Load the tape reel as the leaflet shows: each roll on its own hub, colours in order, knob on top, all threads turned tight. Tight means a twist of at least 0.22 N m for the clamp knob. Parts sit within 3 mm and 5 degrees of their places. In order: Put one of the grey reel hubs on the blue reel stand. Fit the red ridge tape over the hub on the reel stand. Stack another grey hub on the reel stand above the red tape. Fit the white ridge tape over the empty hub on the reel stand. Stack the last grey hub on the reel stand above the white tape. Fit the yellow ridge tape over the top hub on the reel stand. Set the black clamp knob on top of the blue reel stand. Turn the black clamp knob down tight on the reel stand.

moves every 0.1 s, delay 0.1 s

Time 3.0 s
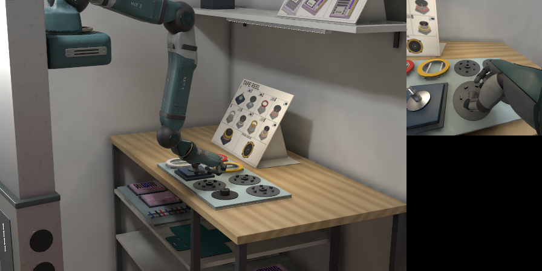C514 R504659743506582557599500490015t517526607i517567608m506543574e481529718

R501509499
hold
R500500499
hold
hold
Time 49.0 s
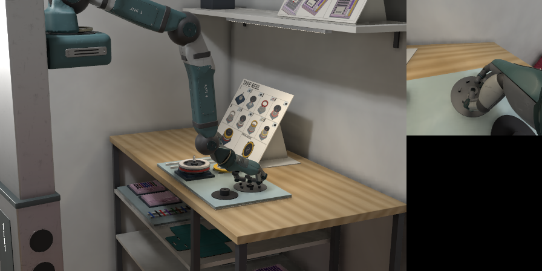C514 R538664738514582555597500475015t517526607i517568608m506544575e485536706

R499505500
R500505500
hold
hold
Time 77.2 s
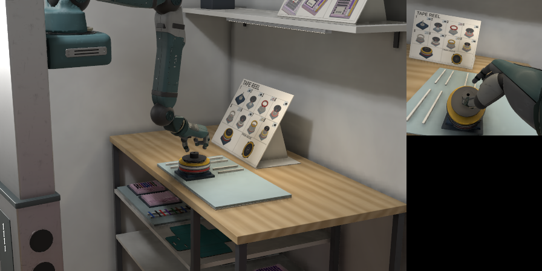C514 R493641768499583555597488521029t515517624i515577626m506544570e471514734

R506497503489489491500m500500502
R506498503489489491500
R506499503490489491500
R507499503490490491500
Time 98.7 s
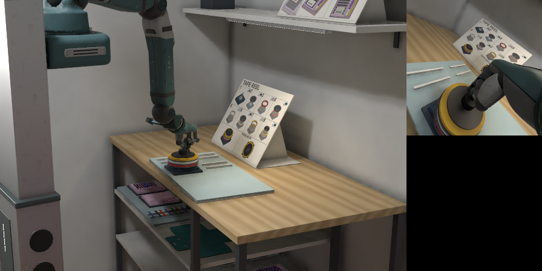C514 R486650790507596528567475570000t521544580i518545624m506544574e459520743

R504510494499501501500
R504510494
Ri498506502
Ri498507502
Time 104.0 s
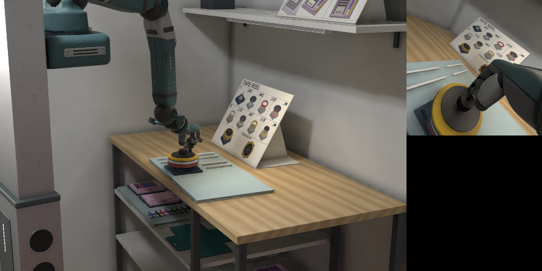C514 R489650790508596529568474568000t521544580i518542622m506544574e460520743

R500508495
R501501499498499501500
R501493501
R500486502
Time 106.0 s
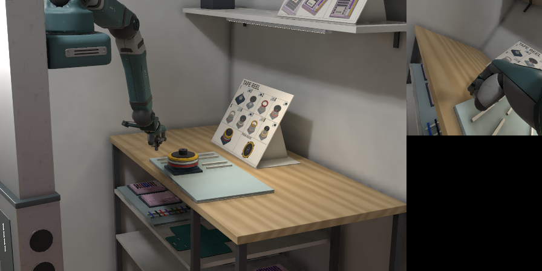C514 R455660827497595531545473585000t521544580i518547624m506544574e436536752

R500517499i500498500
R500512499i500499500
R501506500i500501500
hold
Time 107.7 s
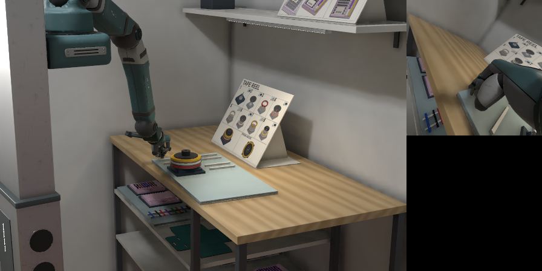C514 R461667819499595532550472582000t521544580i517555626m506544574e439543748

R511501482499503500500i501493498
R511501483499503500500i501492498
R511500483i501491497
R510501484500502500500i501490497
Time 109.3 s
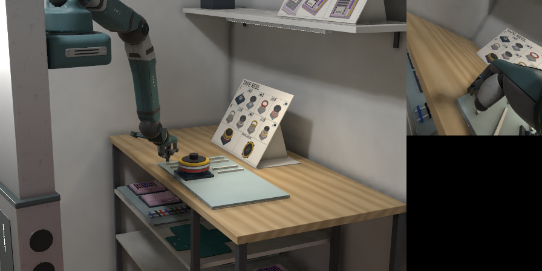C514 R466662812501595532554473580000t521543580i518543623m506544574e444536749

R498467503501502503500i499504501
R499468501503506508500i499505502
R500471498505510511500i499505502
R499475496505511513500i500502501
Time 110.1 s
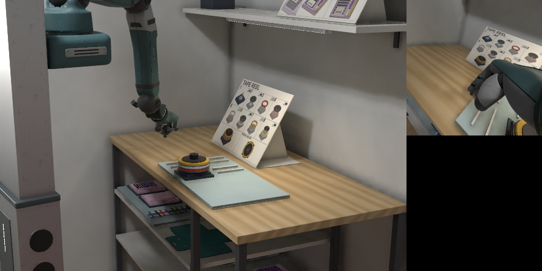C514 R464640810483588545578484561000t521544580i518547624m506544574e446513752

R493484490505511513500i500499500
R492483489505511513500
R492483488505510512500i500499500
R492483489504508510500i500501500
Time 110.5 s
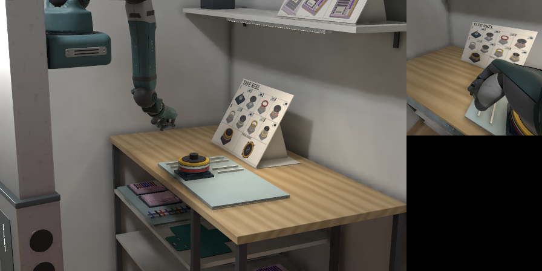C514 R461633807475581554587495548000t521544580i517547624m506544574e446508752

R493488492503505507500
R496494496
hold
Ri500502501
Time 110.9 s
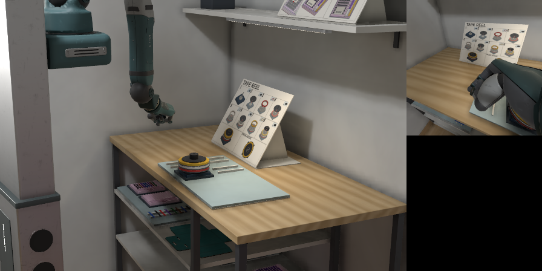C514 R459629804473577558591500542000t521544580i518546624m506544574e445503752

hold
Rt500500503i499505502m500499501
Rt499498518i498520504m500501513
Rt497480538i500536504m499511534
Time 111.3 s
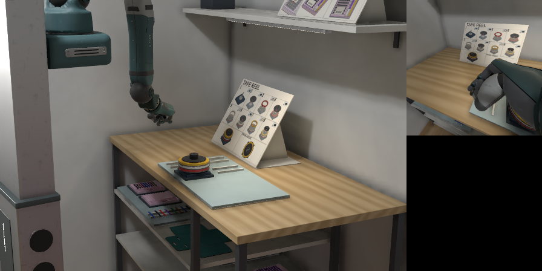C514 R459629804473577558590500543000t521544585i517551626m506543577e445503752

Rt495452540i502549500m498542547
Rt496447525i504545496m499555536
Rt498465508i504530495m500547517
Rt499484498m500527503
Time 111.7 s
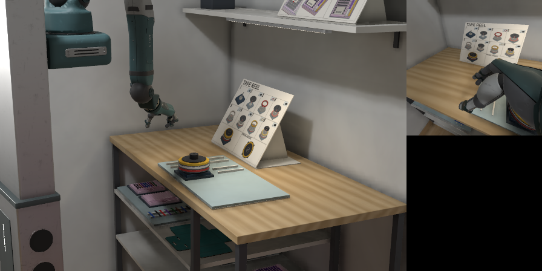C514 R459629804473577558590500543078t516498625i519596627m504586624e445503752

Rt500493498m500513500
hold
Rt500497499
hold
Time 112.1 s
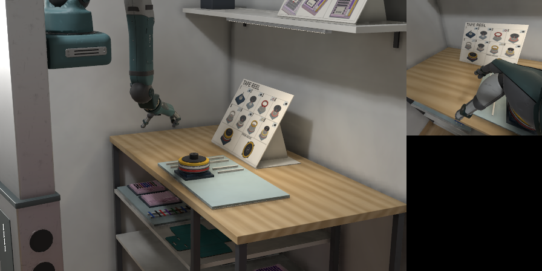C514 R459629804473577558590500543096t516488623i521606624m504606625e445503752

hold
hold
hold
hold
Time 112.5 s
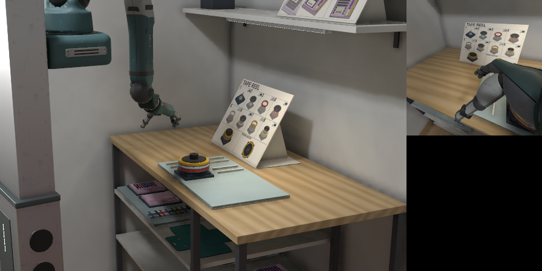C514 R459629804473577558590500543096t515488623i521606624m504606625e445503752

hold
hold
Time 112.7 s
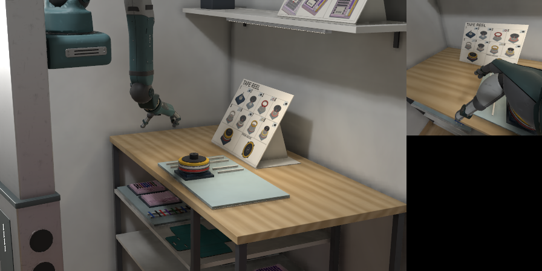C514 R459629804473577558590500543096t515488623i521606624m504606625e445503752

hold
hold
hold
hold
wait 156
done
